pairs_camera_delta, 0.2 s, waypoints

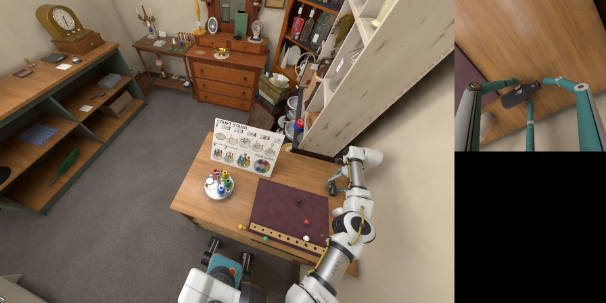R 658 209 940, -3 63 78, 99 -8 10, 66, tips 0 -39 199, 34 20 200, -34 20 200. Base. Camera 1727, -1 -55 -84

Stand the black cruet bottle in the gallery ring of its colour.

position x=-1 y=+0 z=+0 thumb thumb_x=+0 thumb_y=+1 thumb_z=+0 index index_x=+0 index_y=+0 index_z=+0 middle middle_x=+0 middle_y=+0 middle_z=+0 | base forward=+0 left=+0 turn_left=+0.0
